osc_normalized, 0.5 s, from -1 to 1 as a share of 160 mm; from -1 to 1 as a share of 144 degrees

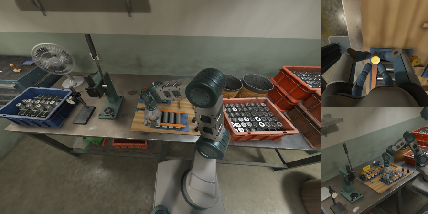R 408 252 902, 0 0 -100, 73 -69 0, 33, tips 0 -26 158, 26 0 158, 0 26 157, -25 0 157. Base. Head 4 50. Camera 16 169 1544, 64 5 -77, 8 -100 0

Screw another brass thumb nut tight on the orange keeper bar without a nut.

[0.000, 0.002, -0.007, 0.000, 0.000, 0.154, 0.60, 0.000, 0.000, 0.000, 0.000, 0.000, 0.000, 0.000, 0.000, 0.000, 0.000, 0.000, 0.000, 0.000, 0.000, 0.000, 0.000, 0.000]
